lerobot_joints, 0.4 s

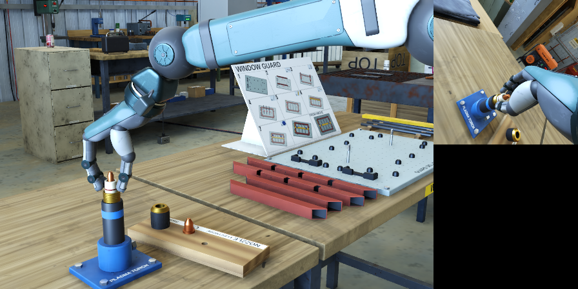R joints -18 29 73 41 0, 689 218 157, 0 0 -100, 95 31 0, 22, tips 15 28 124, 21 66 126, 4 65 125. Torso joints 486. Camera 80 703 420, 61 -75 -25, -78 -63 0
{"j1.pos": -17.8, "j2.pos": 29.2, "j3.pos": 73.4, "j4.pos": 40.6, "j5.pos": -0.4, "grip.pos": 23, "thumb_x.pos": 14.6, "thumb_y.pos": 28.4, "thumb_z.pos": 124.3, "index_x.pos": 21.2, "index_y.pos": 65.6, "index_z.pos": 125.8, "middle_x.pos": 3.8, "middle_y.pos": 65.1, "middle_z.pos": 125.2, "t1.pos": 485.7}

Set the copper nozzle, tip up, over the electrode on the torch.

{"j1.pos": -13.7, "j2.pos": 24.6, "j3.pos": 77.1, "j4.pos": 41.4, "j5.pos": -0.2, "grip.pos": 31, "thumb_x.pos": 14.6, "thumb_y.pos": 24.5, "thumb_z.pos": 124.3, "index_x.pos": 21.2, "index_y.pos": 69.2, "index_z.pos": 125.8, "middle_x.pos": 3.8, "middle_y.pos": 69.7, "middle_z.pos": 125.2, "t1.pos": 485.7}
